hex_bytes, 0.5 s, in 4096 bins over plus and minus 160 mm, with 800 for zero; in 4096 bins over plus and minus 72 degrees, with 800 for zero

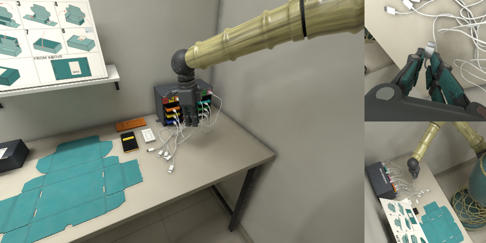R 40 368 548, 15 99 -6, 30 1 95, 15. Base. Camera 532, 0 56 83, 100 0 0

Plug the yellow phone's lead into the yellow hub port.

AABB1B67C8AD804C3EFFF800800800
